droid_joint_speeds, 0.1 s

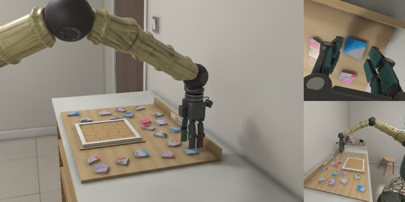R joints 121 30 31 76 -49 -62 23, 897 -338 860, 0 0 -100, -3 -100 0, 56. Torso joints 532. Camera 365 -1326 1342, 34 89 -29, 94 -35 2

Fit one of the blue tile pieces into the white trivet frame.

[-0.05, -0.01, -0.01, -0.02, 0.00, 0.04, -0.01, 0.50, -0.001]
